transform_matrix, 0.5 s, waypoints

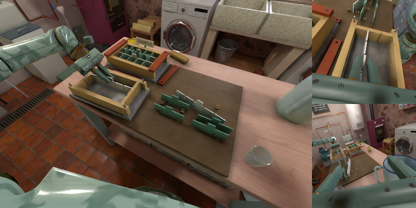R 422 -484 275, 58 80 -13, 81 -59 0, 110. L 507 304 89, -15 -74 -65, -98 20 0, 14. Base. Camera 155 16 461, 58 13 -81, 22 -97 0
right matrix: 0.082 0.809 0.581 0.422 0.104 -0.587 0.803 -0.484 0.991 -0.005 -0.132 0.275; gripper: 0.110
left matrix: -0.130 -0.980 -0.152 0.507 -0.637 0.200 -0.745 0.304 0.760 0.000 -0.650 0.089; gripper: 0.014
base: 0.000 0.000 0.000

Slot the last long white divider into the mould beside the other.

right matrix: 0.082 0.809 0.582 0.422 0.104 -0.587 0.803 -0.484 0.991 -0.005 -0.132 0.275
left matrix: -0.149 -0.974 -0.169 0.505 -0.627 0.225 -0.746 0.274 0.764 -0.005 -0.645 0.130
base: 0.000 0.000 -0.001
